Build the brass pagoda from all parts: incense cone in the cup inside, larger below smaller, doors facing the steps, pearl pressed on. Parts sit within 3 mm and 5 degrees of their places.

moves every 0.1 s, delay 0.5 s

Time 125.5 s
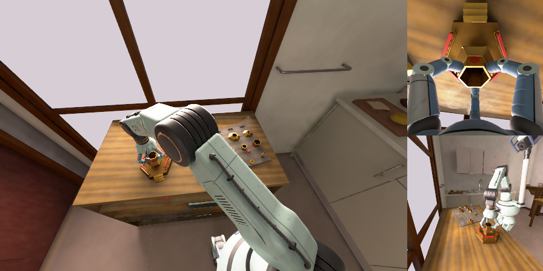C550 R432657342501600501401501517047t500468634i526515633m472516633e490554292 E494550

R518488508t500501499m501500499
R530491513500501500500
R541495517500502500500
R547498520500502500500
R548501521500502500500
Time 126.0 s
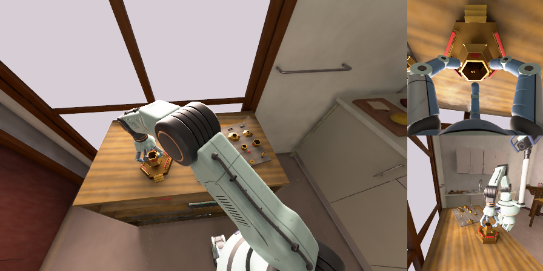C550 R432652342501600502401501517059t500462638i532519638m467519639e491552291 E494550

R547503520500503500500
R548505520
R549506520500502499500
R549507520499502499500
R549507521500503500500
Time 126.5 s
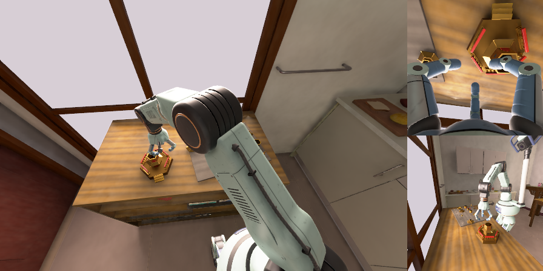C550 R452648350500600502402500520057t500463637i531519638m468518638e504542295 E494550

R548508521500503500500
R548509521
R548510520500502499500
R549509520500503500500
R549509521
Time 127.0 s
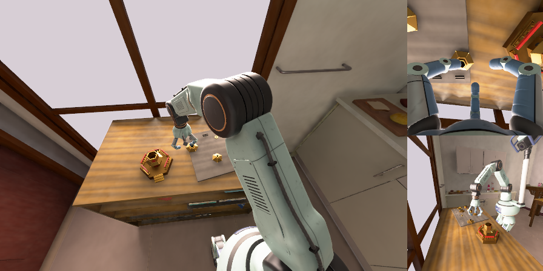C550 R479651361501600501403500524057t500463637i531519638m468518638e517540300 E494550

R548510521500502500500
R548510520500503499500
R548509520
R549509520501502500500
R548509520501503500500
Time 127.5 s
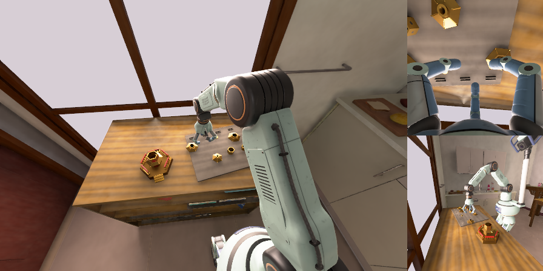C550 R505656372500600500404500528057t500463637i531519638m468518638e529542307 E494550

R547509520
R542508519500502500500
R535507515500502500500
R524505510
R512504505
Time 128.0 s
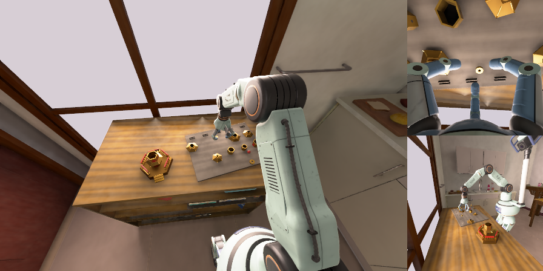C550 R531661383500600500405500532057t500463637i531519638m468518638e541548314 E494550

R504504501
R501504500
R500503500
hold
hold
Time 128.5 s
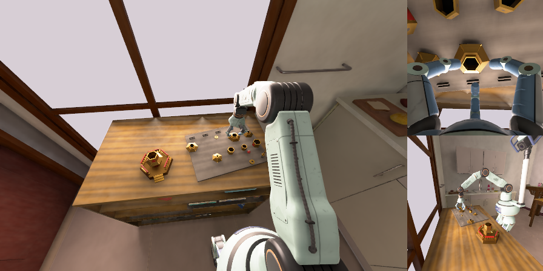C550 R549664391500600500406500535057t500463637i531519638m468518638e549554318 E494550

hold
R500501500t500504496i496497494m505497495
R500502499t500505495
R501505497500501500500
R501507497i498499498m503499498
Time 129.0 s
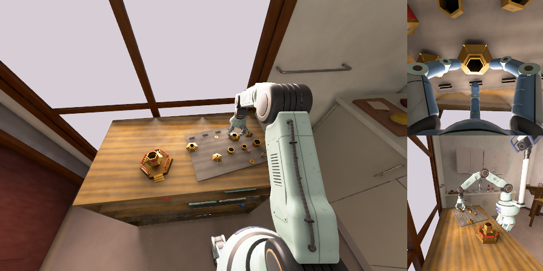C550 R550666391500600500406500535057t500463637i531519638m468518638e549555319 E494550

R501509498i498499500
R500510499t500501501m501499500
R500509500t500500503i497498499m503498499
R500508500t500501501i499500500m500499500
R500507500t500501499i497498499m503498499
R500505500t500505496i494497497m506496497
